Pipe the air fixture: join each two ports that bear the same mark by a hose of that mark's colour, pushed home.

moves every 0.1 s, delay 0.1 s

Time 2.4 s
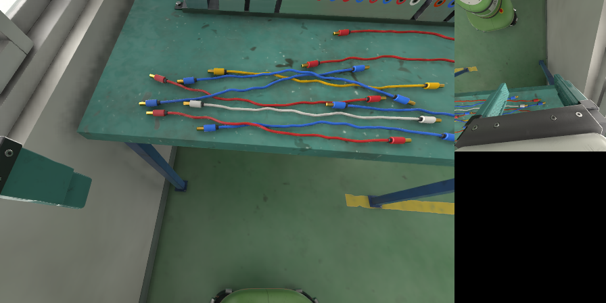C567 R450543258500600500400500500094e460499177 E500567

R500478499e500478500
R500478499e500478500
R500479500e500478500
R500478500e500478500
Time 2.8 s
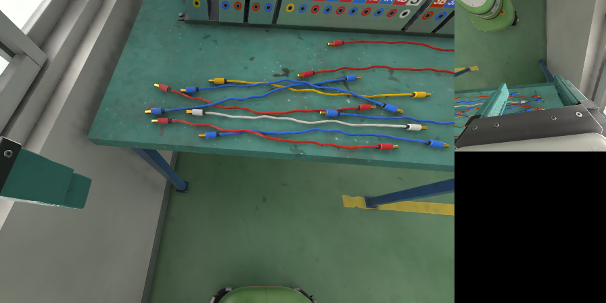C567 R450543258500600500400500500094e460498177 E500567

R500477500e500478500
R500478500e500479500
R500480500e500480500
R500481500e500480500
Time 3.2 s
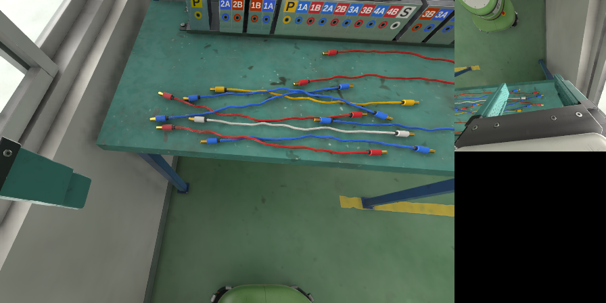C567 R450543258500600500400500500094e460498177 E500567

R500482500e500480500
R500485500e499482499
R500491500e499490499
Re500496499
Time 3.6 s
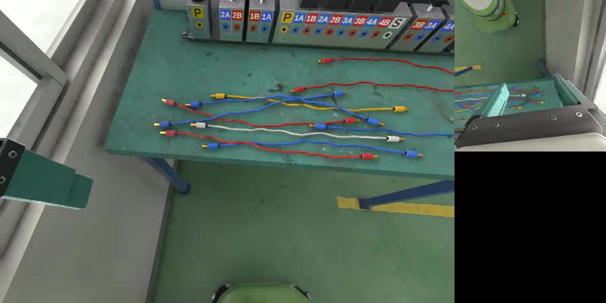C567 R450545258500600500400500500094e460499177 E500567

R501500500
hold
hold
hold
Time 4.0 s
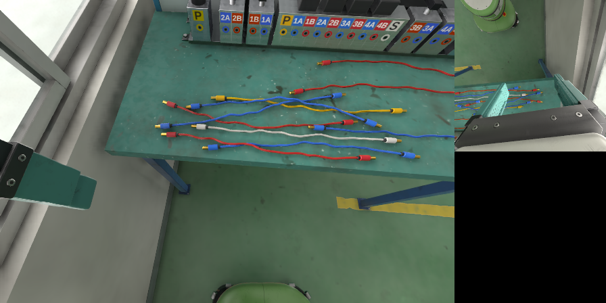C567 R450545258500600500400500500094e460499177 E500567

B501500500
B504498499
B509496499
B514494498
B518492497
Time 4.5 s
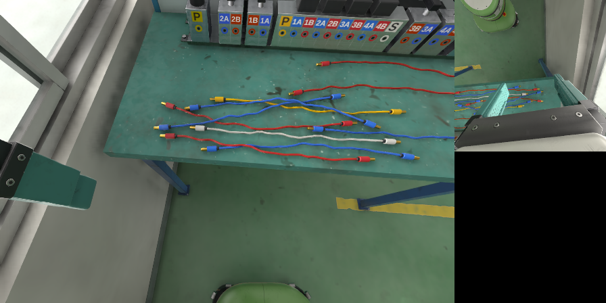C567 R450545258500600500400500500094e461499178 E500567

B522489497
B526487497
B530486496
B534485495
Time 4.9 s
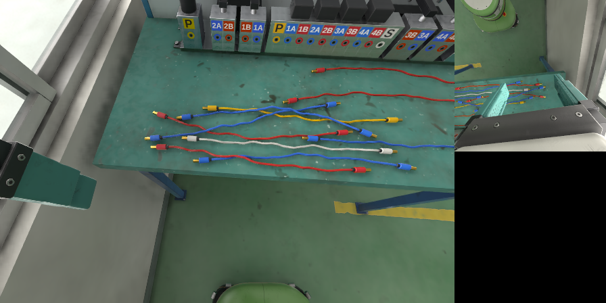C567 R450545258500600500400500500094e461499179 E500567

B537484495
B539482495
B540481494
B542481494
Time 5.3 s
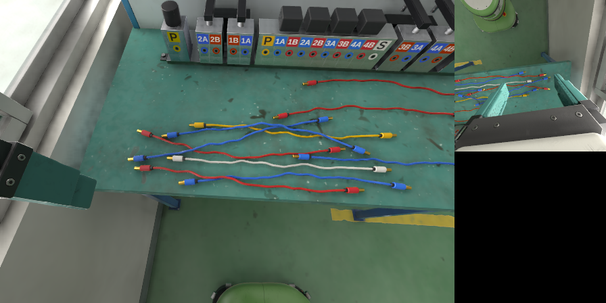C567 R450545258500600500400500500094e461499179 E500567

B543480494
B543480494
B542481494
B541481494
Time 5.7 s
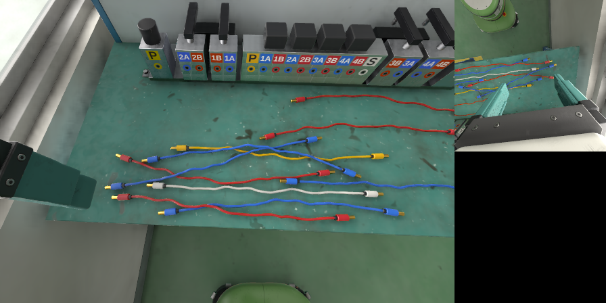C567 R450545258500600500400500500094e461499179 E500567

B540482494
B538482494
B535484495
B532485496
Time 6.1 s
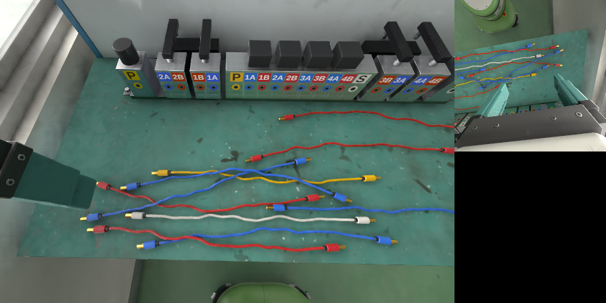C567 R450545258500600500400500500094e461499179 E500567

B529487496
B525489496
B521490497
B516492498
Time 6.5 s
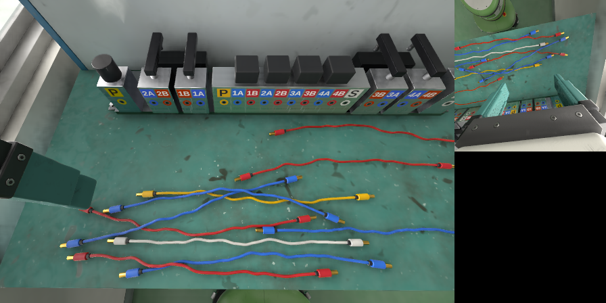C567 R450545258500600500400500500094e461499178 E500567

B512495498
B507497499
hold
hold
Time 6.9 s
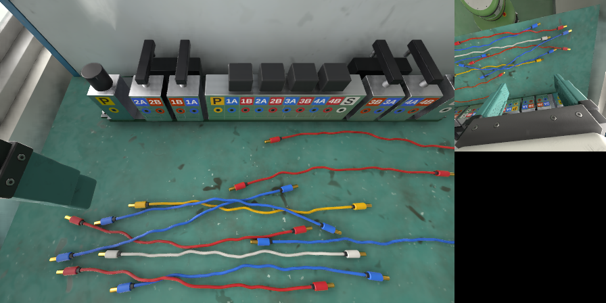C567 R450545258500600500400500500094e460499177 E500567

hold
hold
hold
hold
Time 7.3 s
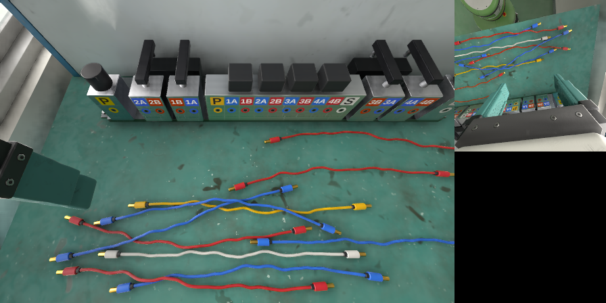C567 R450545258500600500400500500094e460499177 E500567

hold
Re497510501
Re494519504
R500500500500500500460e494521504
R503504505500500500460e496510505
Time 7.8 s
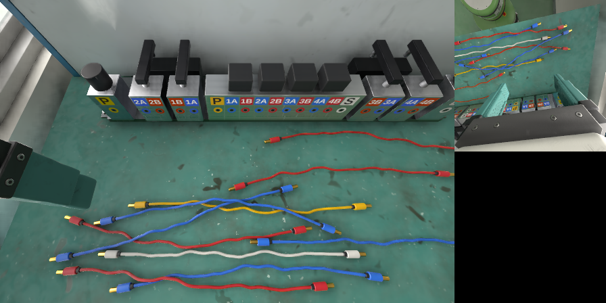C567 R450545258500600500400500500094e458505178 E500567

R507511512500500500460e497499510
R511522522e495499517
R514534529500500500460e492508524
R516542533500500500460e490517529
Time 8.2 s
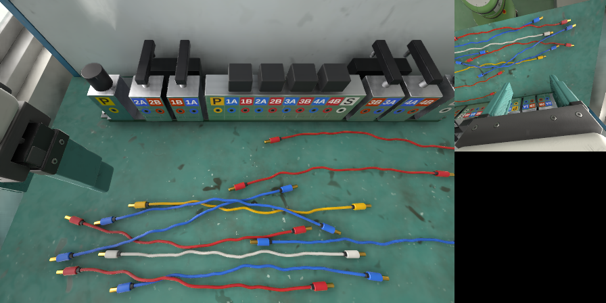C567 R454554266500600500400500500068e456507184 E500567

R517543534500500500462e490522532
R517543535e491524533
R517543535e493523533
R517543534e496527535
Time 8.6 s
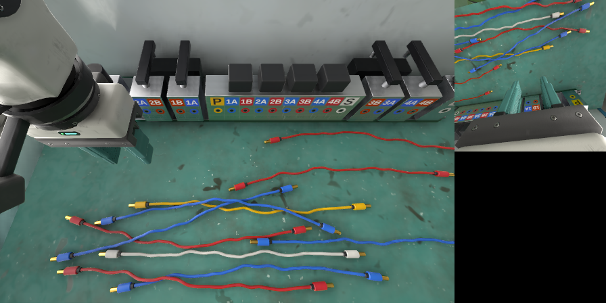C567 R461574281500600499400500500032e452517199 E500567

R500500500e500501500
hold
R494483488
hold
